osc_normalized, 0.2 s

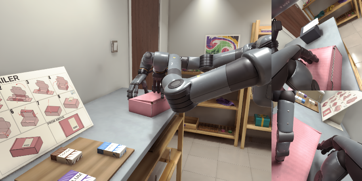R 688 -111 916, -14 7 -99, 29 96 3, 96, tips 17 -13 122, 29 108 123, 6 107 125, -18 107 121. L 551 -91 955, 0 0 -100, -43 90 0, 96, tips 17 13 122, 28 -97 126, 6 -107 125, -18 -107 121. Base. Camera 173 938 1240, 45 -86 -24, -89 -46 -1

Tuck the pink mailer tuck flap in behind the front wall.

[0.000, 0.000, 0.000, 0.000, 0.000, 0.000, -1.00, 0.000, 0.000, 0.000, 0.000, 0.000, 0.000, 0.000, 0.000, 0.000, 0.000, 0.000, 0.000, -0.010, 0.007, -0.047, 0.031, 0.016, 0.001, -1.00, 0.000, 0.000, 0.000, 0.000, -0.010, -0.005, 0.000, 0.000, 0.000, 0.000, 0.000, 0.000, 0.000, 0.000, 0.000]
